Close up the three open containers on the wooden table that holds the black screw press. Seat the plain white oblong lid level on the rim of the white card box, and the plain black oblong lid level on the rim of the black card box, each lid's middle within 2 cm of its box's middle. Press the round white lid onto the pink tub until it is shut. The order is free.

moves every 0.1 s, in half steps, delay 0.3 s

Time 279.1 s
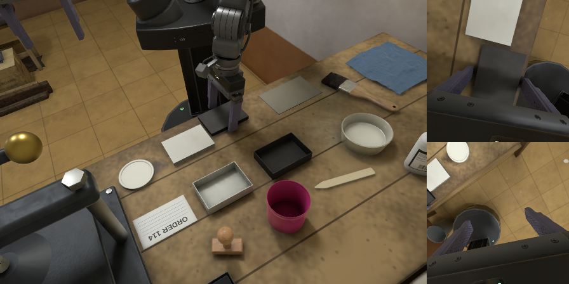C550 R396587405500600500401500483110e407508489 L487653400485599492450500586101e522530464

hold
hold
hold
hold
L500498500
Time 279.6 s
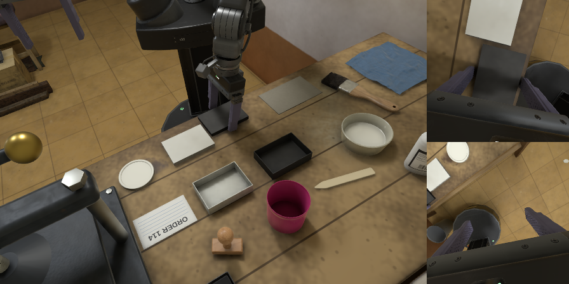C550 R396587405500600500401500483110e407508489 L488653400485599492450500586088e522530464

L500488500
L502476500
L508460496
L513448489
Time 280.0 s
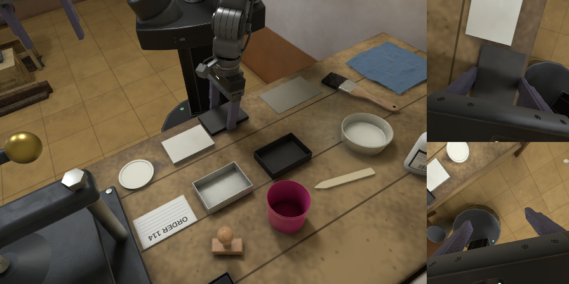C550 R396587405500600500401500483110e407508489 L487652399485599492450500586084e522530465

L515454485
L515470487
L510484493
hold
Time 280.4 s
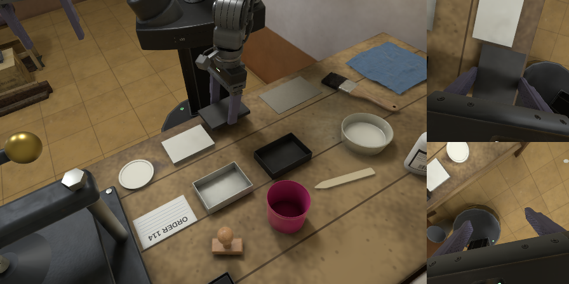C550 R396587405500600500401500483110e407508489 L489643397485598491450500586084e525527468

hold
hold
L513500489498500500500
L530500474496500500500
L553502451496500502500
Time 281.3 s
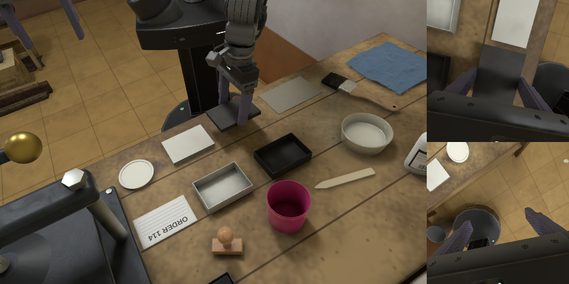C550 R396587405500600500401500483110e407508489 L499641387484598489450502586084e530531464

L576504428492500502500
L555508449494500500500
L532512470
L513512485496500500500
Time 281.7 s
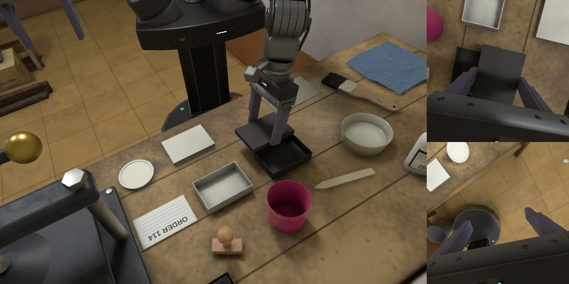C550 R396587405500600500401500483110e407508489 L518642370484597484451506587084e536542457

L504510494
L498506496
L496502494
L496500494
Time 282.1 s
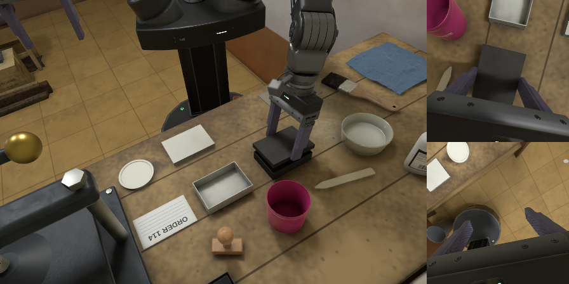C550 R396587405500600500401500483110e407508489 L524645363484597481451508587084e537547454

L498500496502500498500
L500502498508500498500
L500504498510500499500
L500506500510500499500
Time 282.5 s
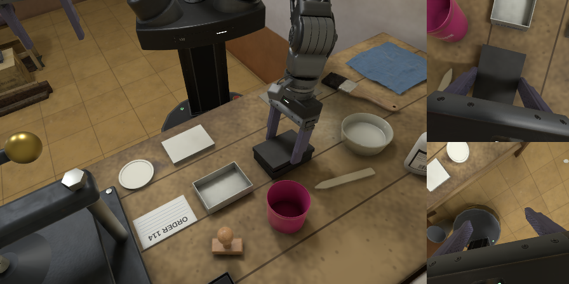C550 R396587405500600500401500483110e407508489 L524646362484597481451508587084e536549453

L500506502508500498500
L500508502506500500500
L502508504
L502506504502500500500
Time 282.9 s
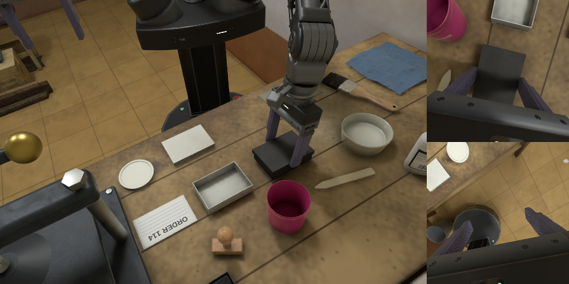C550 R396587405500600500401500483110e407508489 L524647361485598489451503587084e534556450

hold
hold
L500502502500500498510
L500502502500500498509
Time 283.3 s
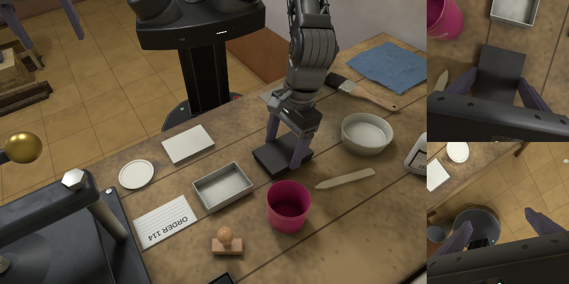C550 R396587405500600500401500483110e407508489 L524648361485598491451500587084e534558449

hold
hold
hold
hold
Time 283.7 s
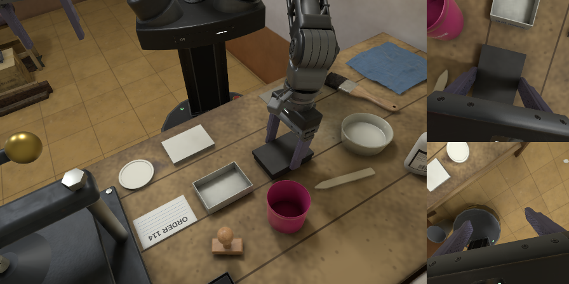C550 R396587405500600500401500483110e407508489 L524648361485598492451500587084e533559449

L500494502498500500508
L500480502
L496466504
L480458507498500504500
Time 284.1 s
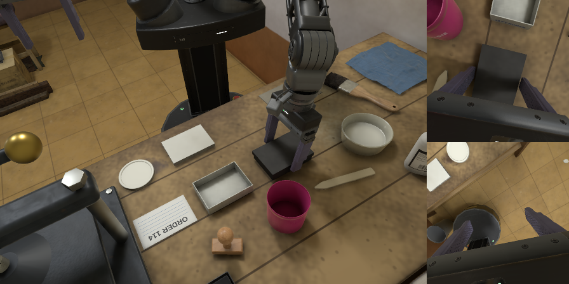C550 R396587405500600500401500483110e407508489 L524649361485599492451500587093e533558449

L459460512495500510500
L429474520491500515500
L404490526489500521500
L388496529486500525500e501456524
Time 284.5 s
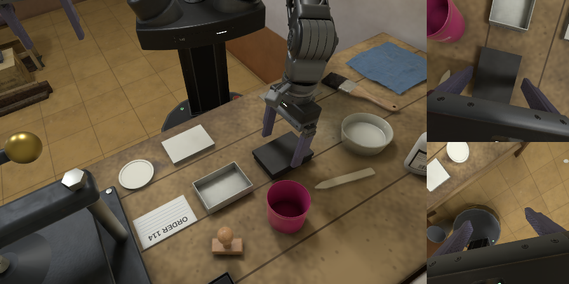C550 R396587405500600500401500483110e407508489 L521642362483598490451501587101e534552451

L380496529486500527500
L376496531486502527500
L378496531484502527500
L386500531484500527500
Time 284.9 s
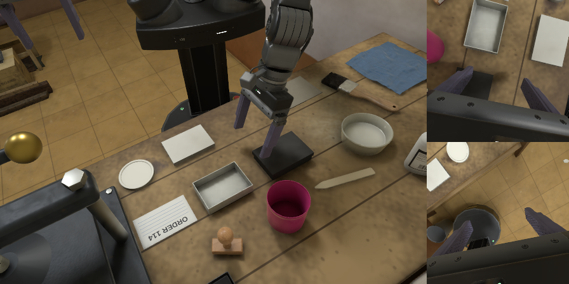C550 R396587405500600500401500483110e407508489 L499640367467593481451500587101e534542457

L398506528486500525500
L425518522491500517500
L449530515493500512500
L473528508498500508500
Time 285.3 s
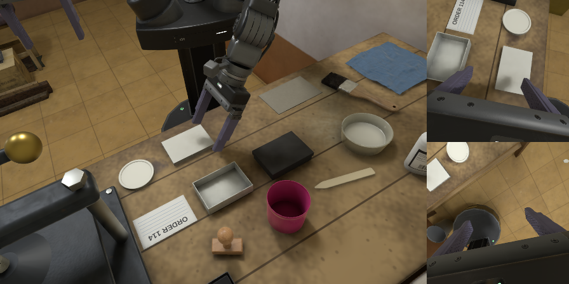C550 R396587405500600500401500483110e407508489 L472640373450582471451501587101e536540458

L492518504
L500508502
hold
hold
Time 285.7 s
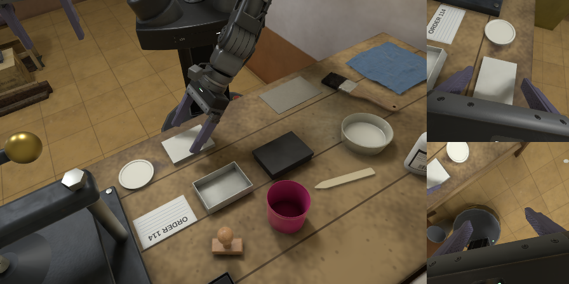C550 R396587405500600500401500483110e407508489 L463645376444577469451500587101e537544456

hold
L502506500
L502516500
L502520502
L502518502
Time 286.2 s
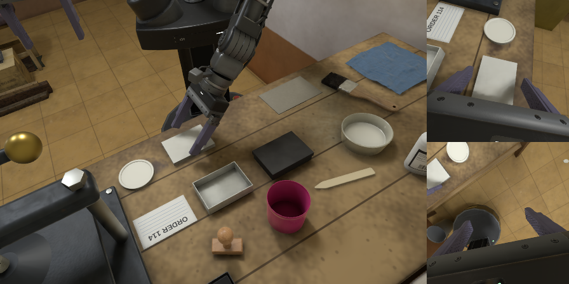C550 R396587405500600500401500483110e407508489 L463646376444577469451500587101e537545455

L502510502
hold
hold
L500498502498500500480
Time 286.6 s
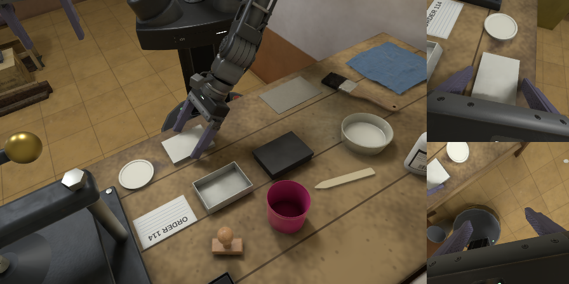C550 R396587405500600500401500483110e407508489 L463651376444577469451500587101e538548454

hold
hold
hold
hold
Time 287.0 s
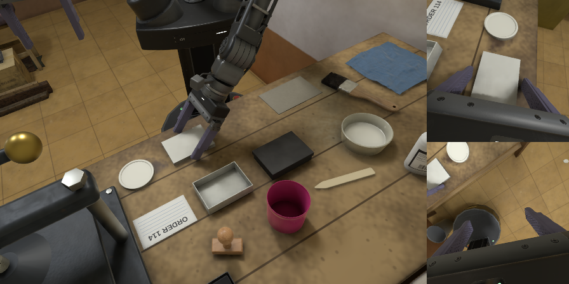C550 R396587405500600500401500483110e407508489 L463651376444576468451500587101e538548454

hold
hold
hold
L502494502
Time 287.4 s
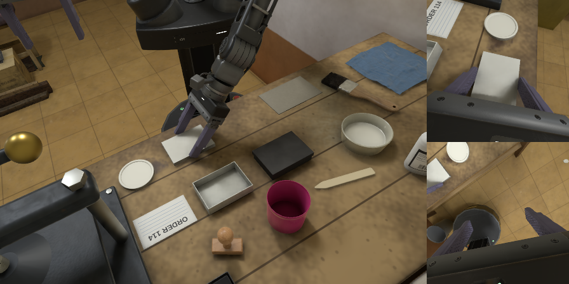C550 R396587405500600500401500483110e407508489 L463651376444576468451501587084e538548454

L502484502
L502466498
L507450490
L511450485
L511460481
L509476487
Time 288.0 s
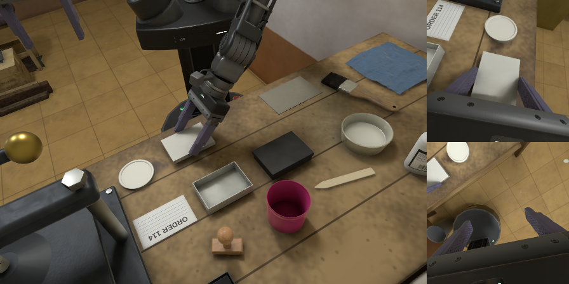C550 R396587405500600500401500483110e407508489 L463646375444576468451501587084e537544456

hold
hold
hold
L511500487
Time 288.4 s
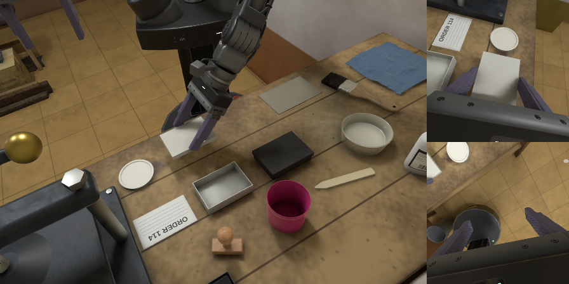C550 R396587405500600500401500483110e407508489 L465639371444577468451500587084e537543457

L522500467498500498500
L538502438496500494500
L551504415496500492500
L560504403496500492500
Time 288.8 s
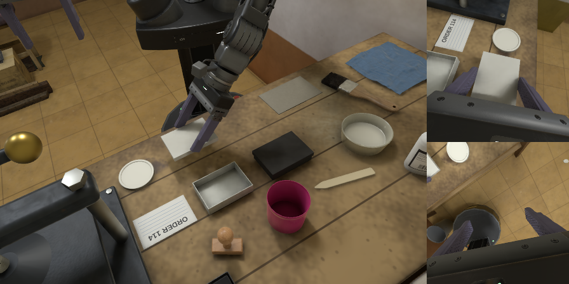C550 R396587405500600500401500483110e407508489 L468639368445577468451501587084e537544456

L560504405494500492500
L547506425494500492500
L531510450496498494500
L518510473
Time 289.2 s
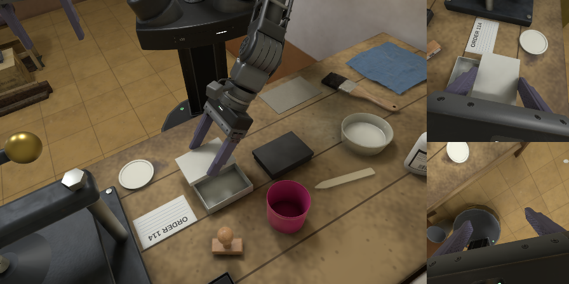C550 R396587405500600500401500483110e407508489 L480640348449579466452506587084e532558448

L509510490
L506506498498500500500
L506504500
L508502500
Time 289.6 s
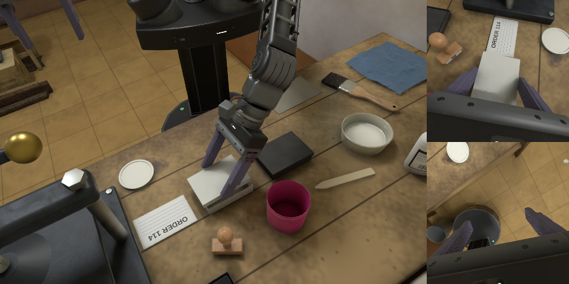C550 R396587405500600500401500483110e407508489 L484643340452580465452508587084e529567445

L508500500500500502500
L506500500502500506500
L504502500504500508500
L504504500504500508500
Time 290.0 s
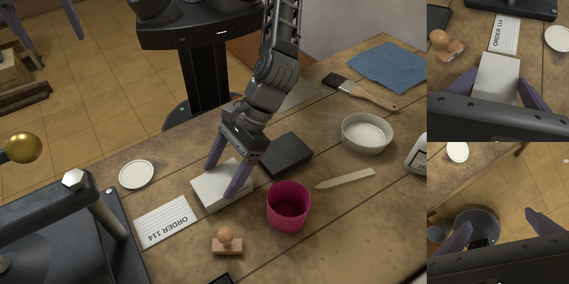C550 R396587405500600500401500483110e407508489 L486644340451580465452509587084e529569445

L502504502504500508500
L500506504504500508500
L500506502
L502506504
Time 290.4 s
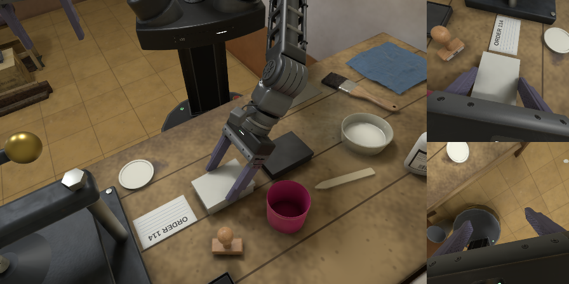C550 R396587405500600500401500483110e407508489 L486645340446578467451503587084e529574444

L502502504500500502500
L500500502
L500500502
hold
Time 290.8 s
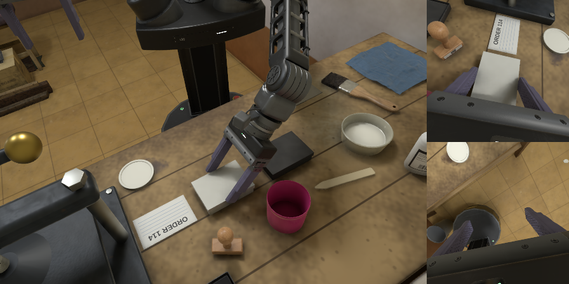C550 R396587405500600500401500483110e407508489 L486647340444577468451501587084e529576444

hold
L500500502500500500509
hold
hold
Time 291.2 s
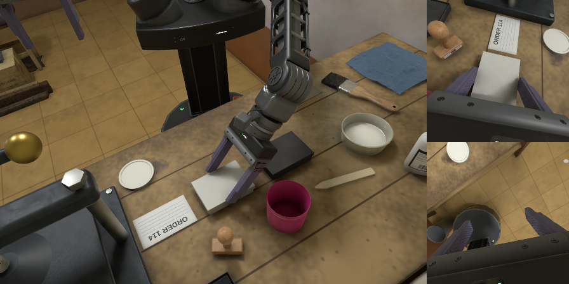C550 R396587405500600500401500483110e407508489 L486647340444576468451501587084e529577444

hold
hold
L502496504
L502494504500500500512
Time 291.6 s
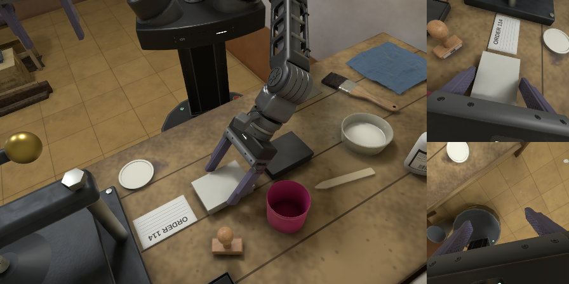C550 R396587405500600500401500483110e407508489 L486647340444576468451500587093e529578444

L500480502
L496466504500498500500
L482460507500494500500
L463462512498488502500
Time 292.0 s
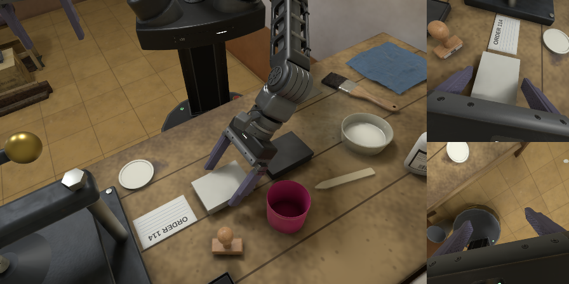C550 R396587405500600500401500483110e407508489 L486646340444577469451500587105e529577444

L435478518498482502500
L410494525496476504500
L394502528496470504500
L392502530496468504500
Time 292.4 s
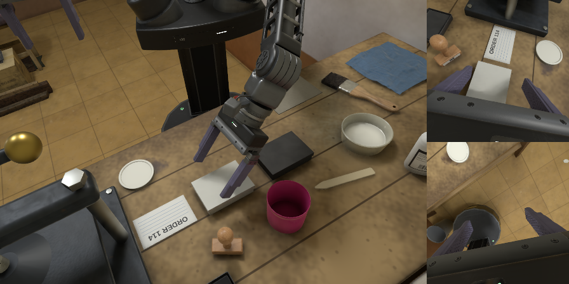C550 R396587405500600500401500483110e407508489 L477639341446576463444501583105e530563447

L388502529496468504500
L390502527496468504500
L398506526496470504500
L414512523496476504500
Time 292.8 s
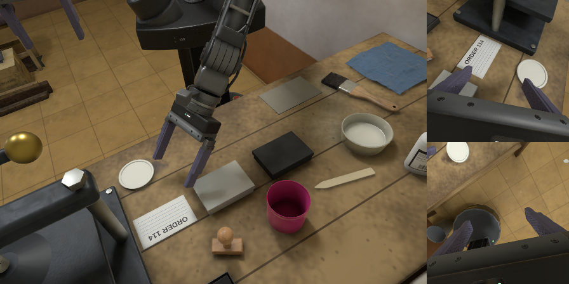C550 R396587405500600500401500483110e407508489 L453640347454573449426501567105e516551450

L441516516498482502500
L465520510498488502500
L486514507
L498508504
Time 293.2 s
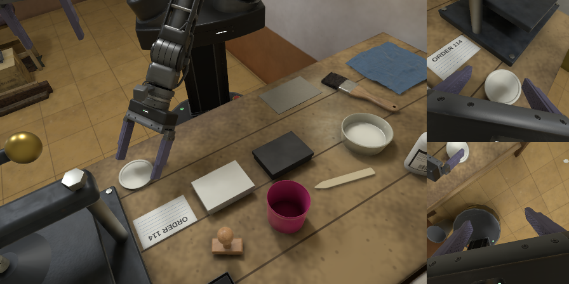C550 R395587405500600500401500483110e407508489 L434643352463571440415500552105e492549456

L502502502
hold
hold
L502508502
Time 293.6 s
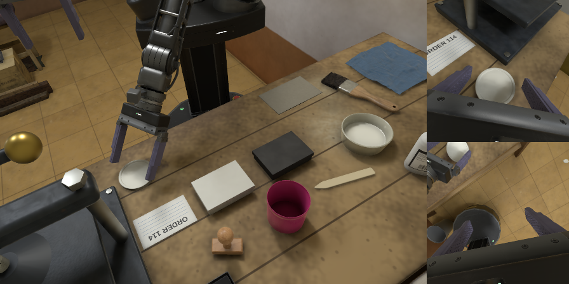C550 R396587405500600500401500483110e407508489 L432646353464570439414500550105e489550457

L502518502
L502522502
L500518504500500500500
L500510504
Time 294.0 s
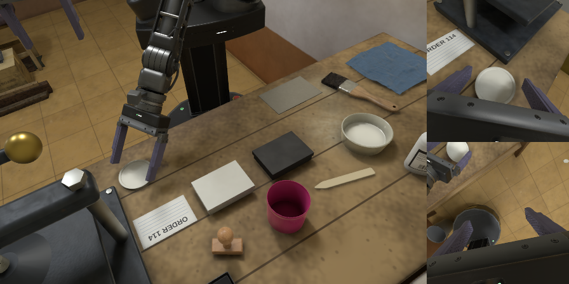C550 R396587405500600500401500483110e407508489 L432648353464571439414500550105e489552456

hold
hold
L502498502500500500481
hold
